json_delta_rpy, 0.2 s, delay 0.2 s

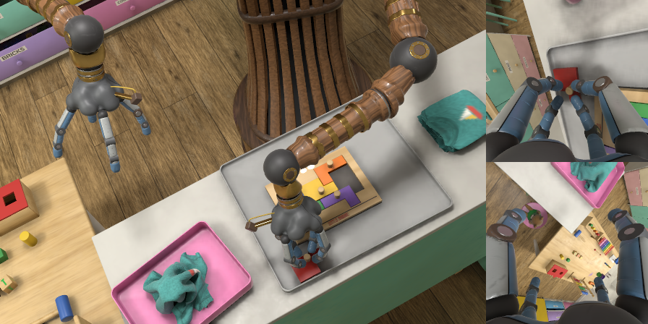R 610 -515 1098, 36 -19 -91, 33 -89 31, 195, tips 0 -110 179, 109 0 179, 0 109 179, -109 0 179. L 876 -62 852, 41 9 -91, -49 -82 -30, 30, tips 0 25 179, 24 0 179, 0 -25 179, -25 0 179. Camera 1368 -42 2202, -50 -10 -86, 7 98 -16

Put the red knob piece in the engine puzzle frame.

{"left": {"position": {"x": -0.6, "y": -0.1, "z": -0.5}, "ring": {"ring_x": -0.8, "ring_y": 0.8, "ring_z": -1.1}}}
